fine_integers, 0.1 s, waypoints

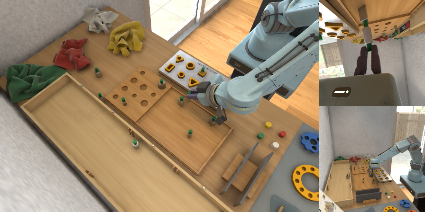R 571 -42 125, 9 -74 -66, 99 11 1, 10. Base. Camera 918 157 737, -35 -36 -87, -68 73 -3
57111,-4243,12511,16184,17874,-7102,1050,0,0,0

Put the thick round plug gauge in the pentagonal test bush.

51850,-2246,12512,17392,16996,-7651,0,-4,-5,0
